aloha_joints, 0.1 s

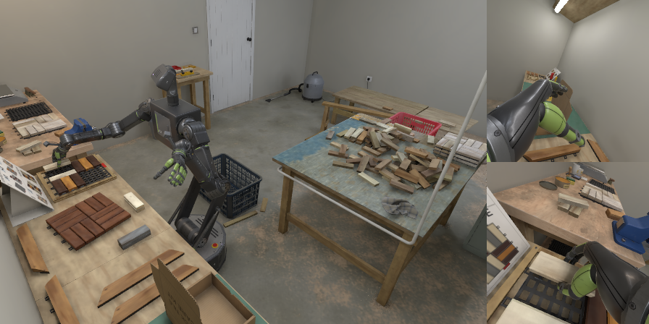R joints 41 41 -24 67 9 -83 98, 584 -532 72, 32 0 -95, -1 -100 -1, 42, tips 14 18 124, 23 75 125, 6 75 125, -10 43 56, -22 42 51. L joints 8 42 33 144 0 -91 89, 391 500 414, 92 20 -34, 8 -94 -34, 96, tips 15 12 123, 21 -106 124, 4 -106 125, -13 -107 122, -28 -104 102. Torso joints 462. Base. Camera 846 1437 1126, -58 -61 -54, -73 68 1
[0.147, 0.730, 0.579, 2.505, 0.006, -1.587, 1.560, 1.00, 0.015, 0.012, 0.123, 0.021, -0.106, 0.124, 0.004, -0.106, 0.125, -0.013, -0.107, 0.122, -0.028, -0.104, 0.102, 0.714, 0.717, -0.424, 1.169, 0.158, -1.440, 1.715, 0.43, 0.014, 0.018, 0.124, 0.023, 0.075, 0.125, 0.006, 0.075, 0.125, -0.010, 0.043, 0.056, -0.022, 0.042, 0.051, 0.462, 0.000, 0.000, 0.000]

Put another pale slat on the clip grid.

[0.146, 0.730, 0.579, 2.505, 0.006, -1.587, 1.560, 1.00, 0.015, 0.012, 0.123, 0.021, -0.106, 0.124, 0.004, -0.106, 0.125, -0.013, -0.107, 0.122, -0.028, -0.104, 0.102, 0.712, 0.713, -0.428, 1.161, 0.146, -1.429, 1.723, 0.28, 0.016, 0.040, 0.119, 0.022, 0.064, 0.123, 0.006, 0.065, 0.122, -0.011, 0.042, 0.056, -0.021, 0.042, 0.051, 0.462, 0.000, 0.000, 0.000]
